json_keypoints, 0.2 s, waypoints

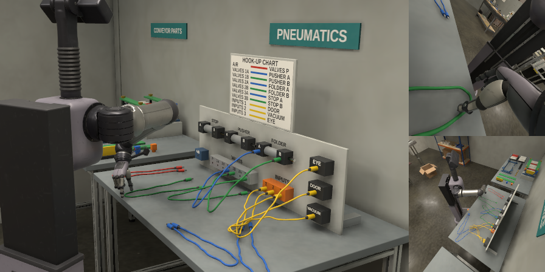R 334 31 874, 5 -20 -98, -97 -24 0, 43, tips 15 1 106, 13 78 106, 5 36 60, -9 35 54. Base. Camera -984 -1077 1488, 84 49 -23, 51 -86 1
{"arm": {"points": [328.1, 54.9, 991.2, 364.3, 38.6, 873.6, 303.1, 23.1, 873.8], "thumb": [14.5, 1.0, 105.7], "index": [12.6, 77.6, 106.2], "middle": [5.5, 35.6, 60.0], "ring": [-8.5, 34.8, 53.5]}, "base": [0.0, 0.0, 0.000]}

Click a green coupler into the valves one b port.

{"arm": {"points": [328.1, 55.0, 991.1, 368.9, 39.8, 873.6, 298.7, 22.1, 873.8], "thumb": [12.5, -5.0, 104.7], "index": [12.9, 84.0, 105.5], "middle": [5.5, 36.3, 62.7], "ring": [-8.5, 33.7, 54.9]}, "base": [0.1, 0.2, 0.000]}
